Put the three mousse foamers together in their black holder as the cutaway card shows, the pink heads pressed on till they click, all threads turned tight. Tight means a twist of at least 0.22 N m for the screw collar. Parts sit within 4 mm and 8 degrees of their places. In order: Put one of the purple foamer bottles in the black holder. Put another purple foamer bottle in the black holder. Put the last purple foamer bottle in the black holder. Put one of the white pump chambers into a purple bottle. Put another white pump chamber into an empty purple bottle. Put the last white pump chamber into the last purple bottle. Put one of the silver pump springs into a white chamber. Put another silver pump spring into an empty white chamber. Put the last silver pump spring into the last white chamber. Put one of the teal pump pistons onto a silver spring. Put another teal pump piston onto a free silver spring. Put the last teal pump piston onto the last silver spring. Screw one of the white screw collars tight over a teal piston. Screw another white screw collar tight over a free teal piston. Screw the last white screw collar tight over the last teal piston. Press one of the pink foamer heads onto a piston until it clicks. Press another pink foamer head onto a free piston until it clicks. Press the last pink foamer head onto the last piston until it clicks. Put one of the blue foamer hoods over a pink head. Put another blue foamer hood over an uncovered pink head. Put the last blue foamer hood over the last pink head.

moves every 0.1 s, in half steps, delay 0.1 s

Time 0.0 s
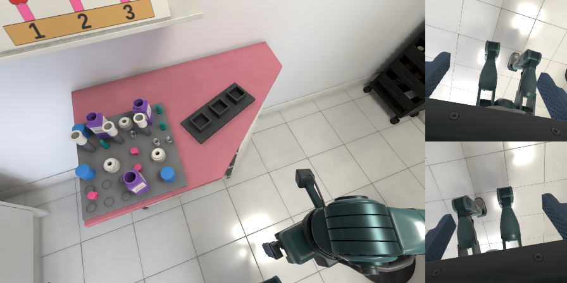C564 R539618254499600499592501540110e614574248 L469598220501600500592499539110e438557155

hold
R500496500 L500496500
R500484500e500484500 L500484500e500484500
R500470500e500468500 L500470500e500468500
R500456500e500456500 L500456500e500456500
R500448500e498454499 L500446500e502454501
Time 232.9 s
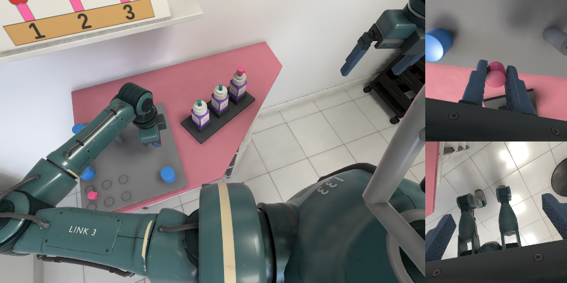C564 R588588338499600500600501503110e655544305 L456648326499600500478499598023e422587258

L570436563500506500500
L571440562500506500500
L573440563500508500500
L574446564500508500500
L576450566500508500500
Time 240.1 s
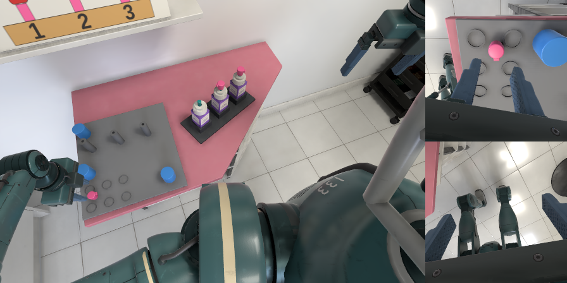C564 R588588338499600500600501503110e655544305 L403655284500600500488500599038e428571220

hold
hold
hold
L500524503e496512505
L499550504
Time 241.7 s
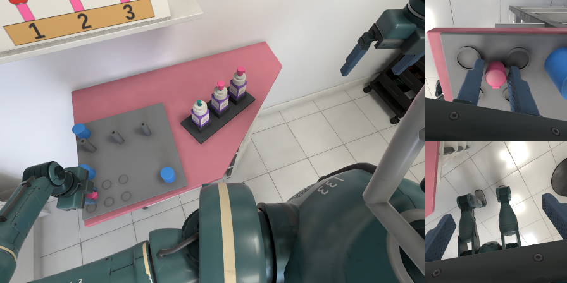C564 R588588338499600500600501503110e655544305 L403670284500600500488500599026e425575226

hold
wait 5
L511482509
L527464521
L548454539
L567456554
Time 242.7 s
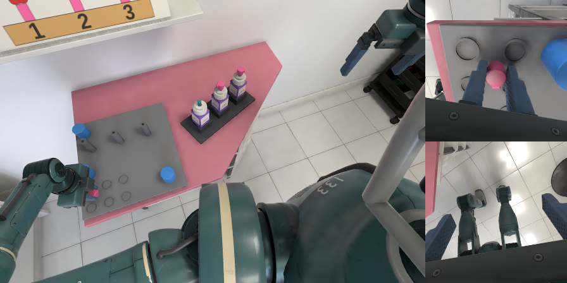C564 R588588338499600500600501503110e655544305 L405666286500600500488500599023e426574226

L578458565
L583460566
L583460566
L583460566
L582458568
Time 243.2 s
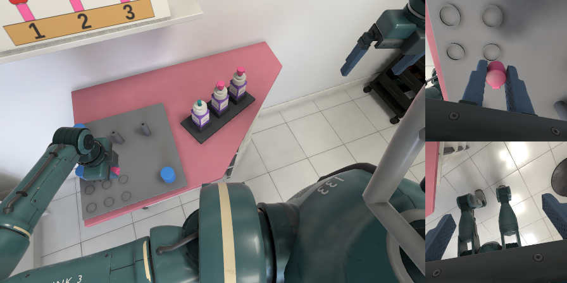C564 R588588338499600500600501503110e655544305 L425655302499600500488500599023e424576232

L582458568
L583460566
L583460566
L583460566
L583460566
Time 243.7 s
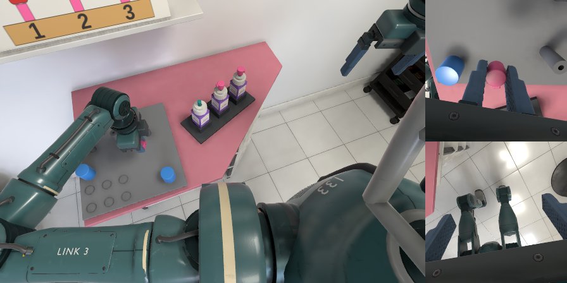C564 R588588338499600500600501503110e655544305 L446644319499600500488500599023e421583250

L583458566e514518601
L581458565
L581458565
L583460566
L581460565
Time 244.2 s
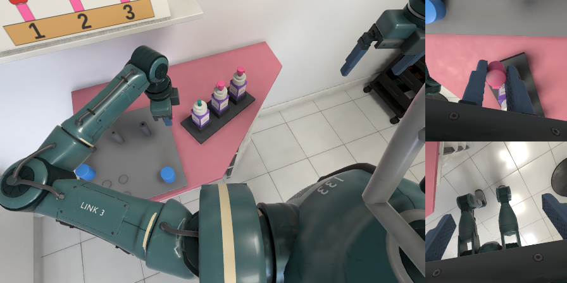C564 R588588338499600500600501503110e655544305 L467634337500600500488500599023e426587276

L580464564502502501500
L570476556
L555492544
L531504525
L511510509
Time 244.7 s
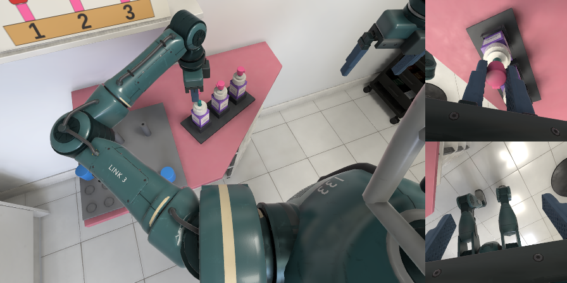C564 R588588338499600500600501503110e655544305 L486627352499600500488499599023e438588298

hold
hold
hold
L500502500
L498506499498500499500
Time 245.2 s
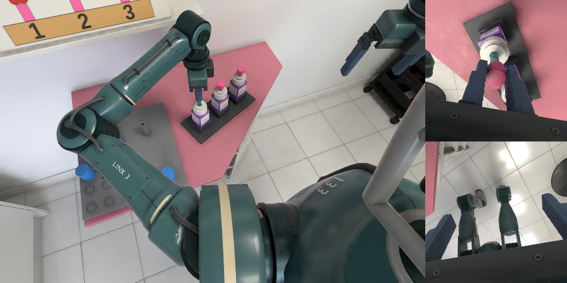C564 R588588338499600500600501503110e655544305 L487628353500600501488499599023e439588299

L500510497497500498500
L500510497
L501510498
L500512500
L500512500
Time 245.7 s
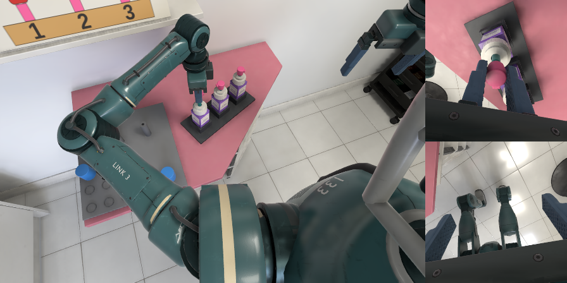C564 R588588338499600500600501503110e655544305 L487630352501600499488501599023e439589298

L500512500e500498500
L500512500e500498500
L500512500e500498500
L500512500
L500510500
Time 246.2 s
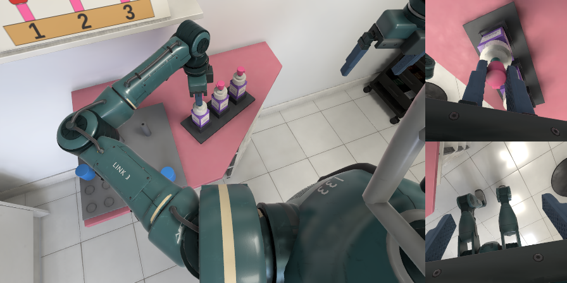C564 R588588338499600500600501503110e655544305 L487634353501600499488501599023e439590298

L500512500
L500514500
L500516500
L498520499
L498522499
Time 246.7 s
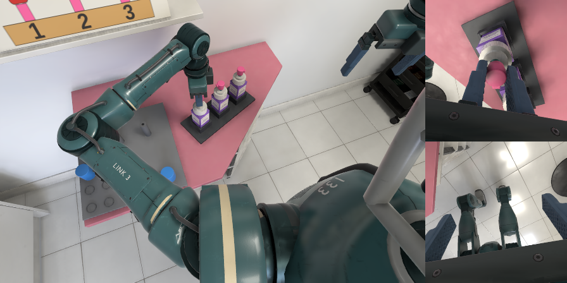C564 R588588338499600500600501503110e655544305 L487635353501600500488500599023e438590298

hold
hold
L500510500500500500510
L500508500500500500512
L499500502
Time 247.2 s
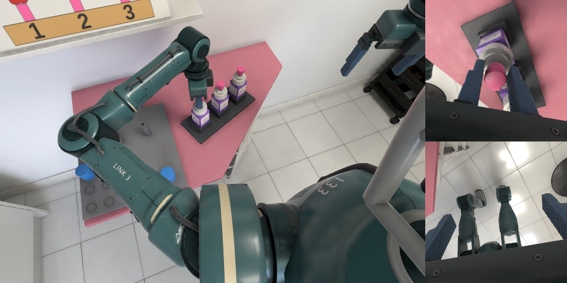C564 R588588338499600500600501503110e655544305 L487637353501600500488500599034e438591298

L498490499
L498466496
L496444486500500500521
L480454458
L465486429
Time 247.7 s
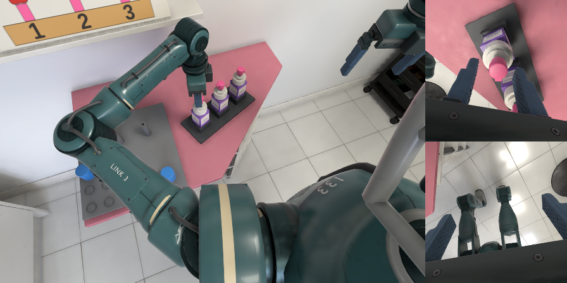C564 R588588338499600500600501503110e655544305 L486629351501600501488500599049e438589297

L456518414
L457536412
L457546412
L456546411
L456546411
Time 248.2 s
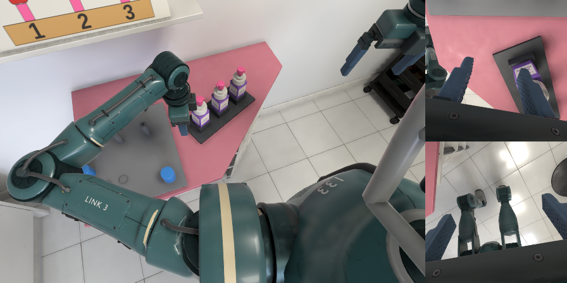C564 R588588338499600500600501503110e655544305 L476636328500600501488499599056e426588277

L456546411
L457546412
L458546415
L467546430
L474544449
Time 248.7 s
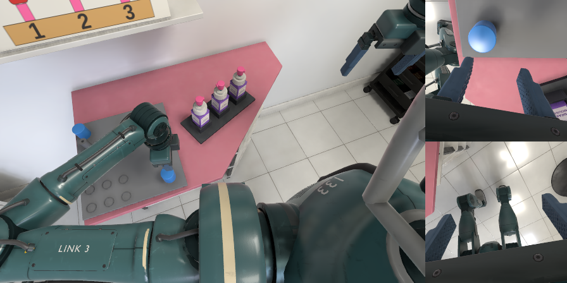C564 R588588338499600500600501503110e655544305 L465648306500600500489500599056e421582249

L487534472
L495520491500498500500
hold
hold
L500500500
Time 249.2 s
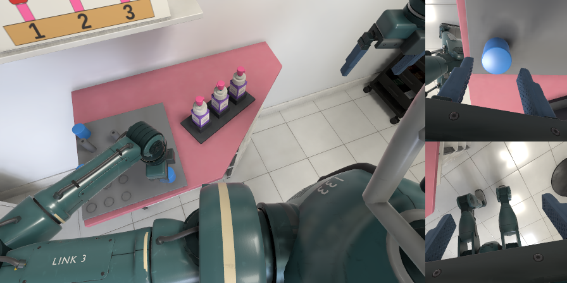C564 R588588338499600500600501503110e655544305 L462654301500600500488500599056e422579241

hold
L500504500
L500522500
L497544500
L498556499
L500554500
L500538500
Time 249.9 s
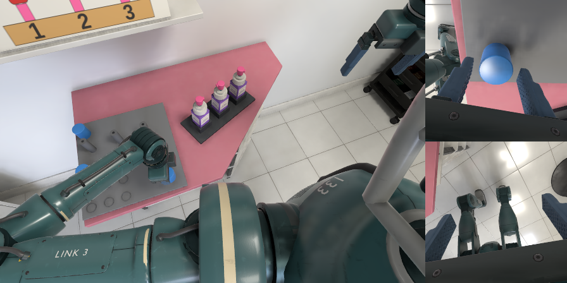C564 R588588338499600500600501503110e655544305 L462661301500600500488500599056e421580244

L500518500500500503500
L500506500
L500502500500500500500
hold
L500500500500500500480
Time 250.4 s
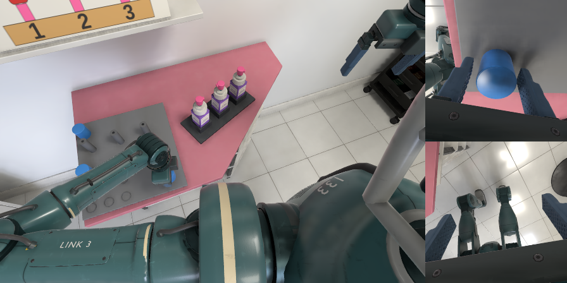C564 R588588338499600500600501503110e655544305 L462667301500600500488500599056e421582246

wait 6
L500500500500500500490
hold
hold
hold
hold
L510482510
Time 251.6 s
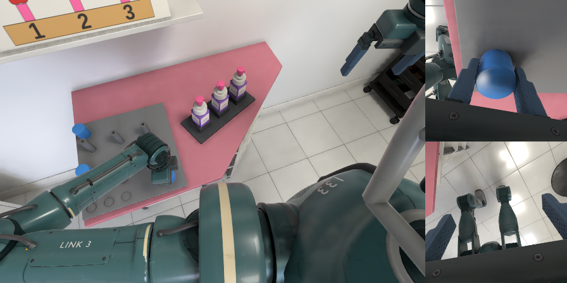C564 R588588338499600500600501503110e655544305 L462667301500600500488500599042e421582246

L521462525
L541452545
L555454562
L564454574e509536597
L568454578e518528606
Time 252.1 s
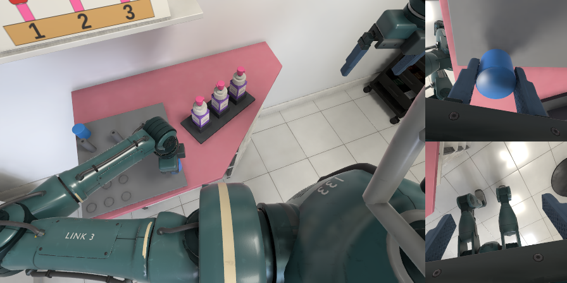C564 R588588338499600500600501503110e655544305 L469658309500600500488500599042e421586255

L570456576
L570458576
L568458575
L570454576
L568456575
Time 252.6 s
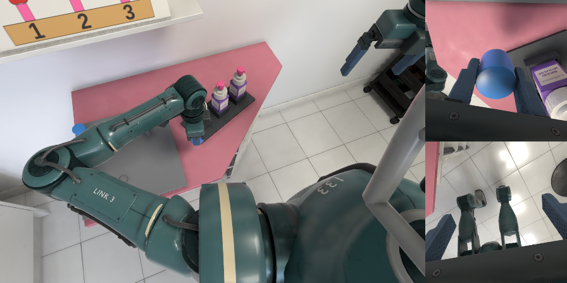C564 R588588338499600500600501503110e655544305 L487647329500600500488500599042e429592283

L567456576
L567456576
L568456575502500501500e568478578
L568458575
L564456577
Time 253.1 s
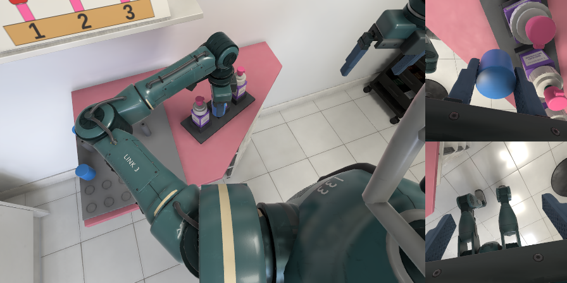C564 R588588338499600500600501503110e655544305 L505635349500600500488500599042e446591306

L563456581
L558460585
L544466592
L531472596
L517488588
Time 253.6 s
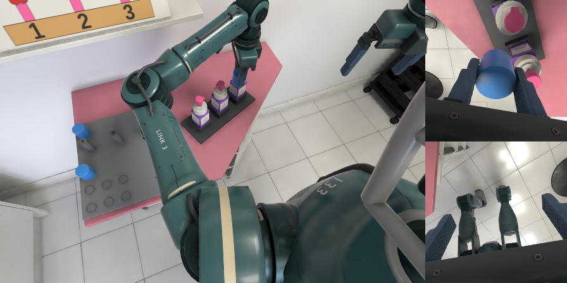C564 R588588338499600500600501503110e655544305 L520625371500600499487501599042e468584321

L506504569
L499514540
L498514516
hold
hold
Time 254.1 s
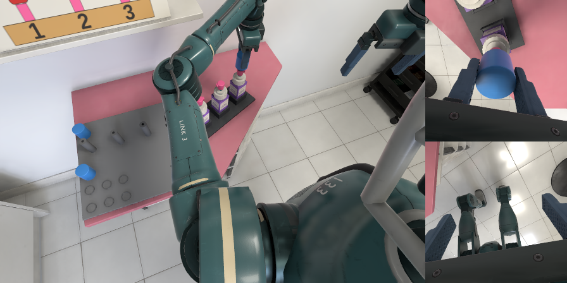C564 R588588338499600500600501503110e655544305 L522625385500600500488500599042e481582325

hold
L501506498503500500500
L502514497
L502520497
L501522498e494502498
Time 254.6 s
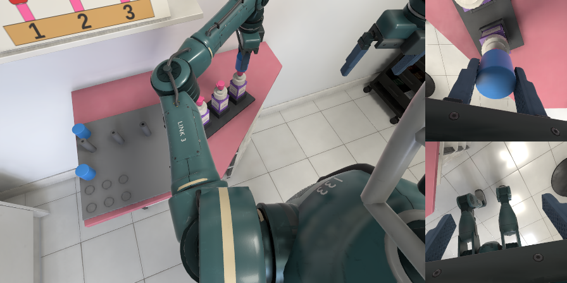C564 R588588338499600500600501503110e655544305 L522627385500600501488499599042e480584325

L500526500e496504499
L497526500
L497522500
L496514502
hold
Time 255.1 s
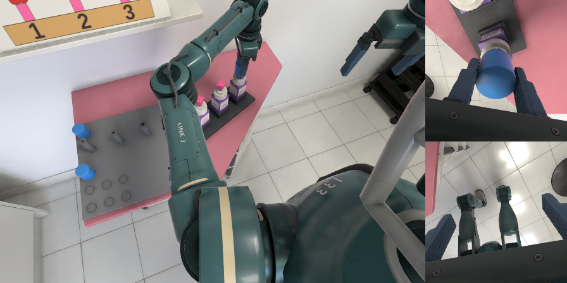C564 R588588338499600500600501503110e655544305 L522633385500600501488499599042e479586325

hold
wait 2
L503500500
L503500500497500500500
L503504500
L500508500
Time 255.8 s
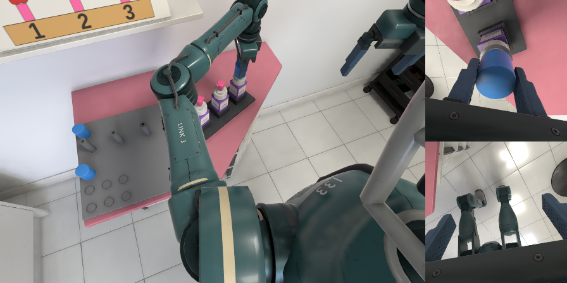C564 R588588338499600500600501503110e655544305 L522634385500600501488499599042e479586325

L500512500
L500512500
L500514500
L500512500
L500508500
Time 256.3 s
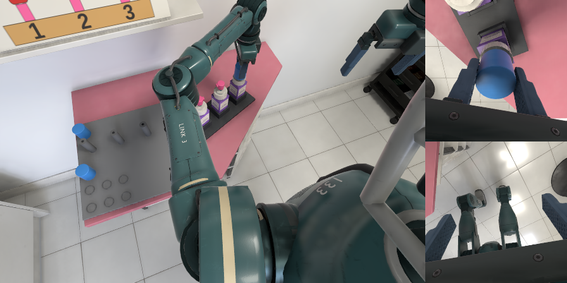C564 R588588338499600500600501503110e655544305 L522636385500600500488500599042e480588325

hold
hold
L500502500500500500511
hold
hold
hold
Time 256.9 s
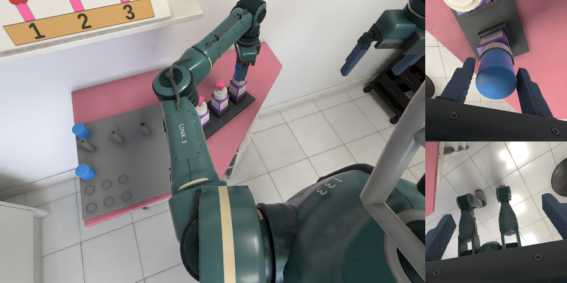C564 R588588338499600500600501503110e655544305 L522637385500600500488500599053e479588325

L497482500
L496450499500502500500
L482430488502506501503
L454432471502512501500
L427452457500514503500
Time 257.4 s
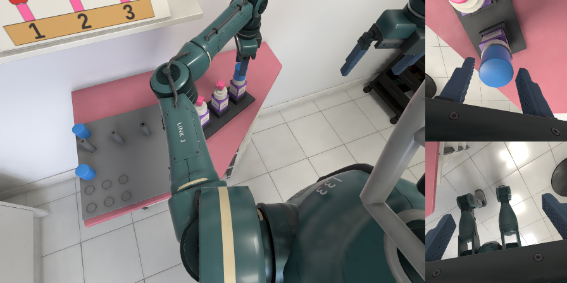C564 R588588338499600500600501503110e655544305 L521629384500600501490499599056e478584324

L413478449499516502500
L407496444499516502500e403500451
L404504444499516502500
L402506447502516501500
L401510451500516503500
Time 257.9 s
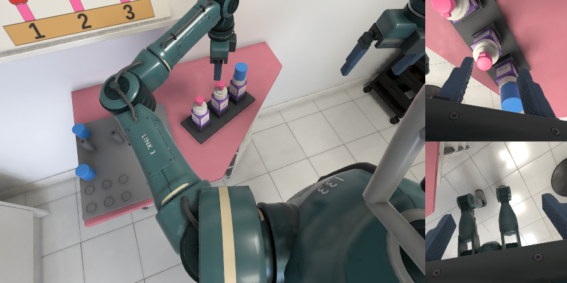C564 R588588338499600500600501503110e655543305 L499622371498600502503498600056e455583314

L398510457500514503500
L398514462499514502500
L397518466499516502500
L396522470500516503500
L395524475500516503500e457500435
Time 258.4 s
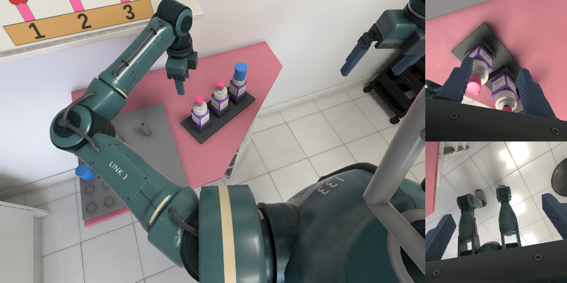C564 R588588338499600500600501503110e655544305 L473626360497600503517498598056e437586296

L395526478500514503500e465498441
L395526480500514503500e471500446
L395528480500516503500e476502450
L395526480500516503500
L395526480500514503500
